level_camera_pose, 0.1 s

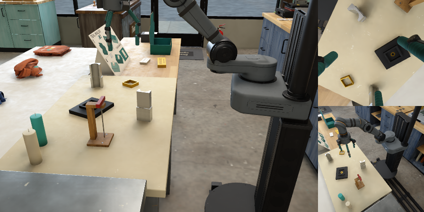R -157 274 1067, 0 100 0, -33 0 -95, 128. Base. Camera 566, 0 45 89, 100 0 0
R461569517500600500467500405128 B500500500

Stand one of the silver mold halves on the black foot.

B504468525
